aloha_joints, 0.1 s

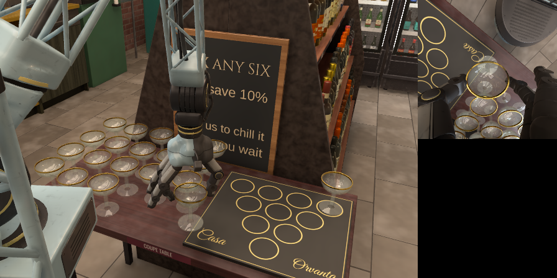R joints 54 32 20 133 -35 19 -107, 429 -273 135, 0 0 -100, -23 97 0, 79, tips 0 -53 176, 30 104 172, 0 50 178, -30 104 172. Torso joints 528. Base. Camera -348 -346 721, 88 3 -48, 4 -100 2
[0.949, 0.564, 0.357, 2.329, -0.606, 0.336, -1.867, 0.52, 0.000, -0.053, 0.176, 0.030, 0.104, 0.172, 0.000, 0.050, 0.178, -0.030, 0.104, 0.172, 0.528, 0.000, 0.000, 0.000]

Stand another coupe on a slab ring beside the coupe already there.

[1.059, 0.589, 0.376, 2.253, -0.578, 0.383, -1.931, 0.42, 0.000, -0.041, 0.175, 0.030, 0.100, 0.174, 0.000, 0.032, 0.176, -0.030, 0.100, 0.174, 0.528, 0.000, 0.000, 0.000]
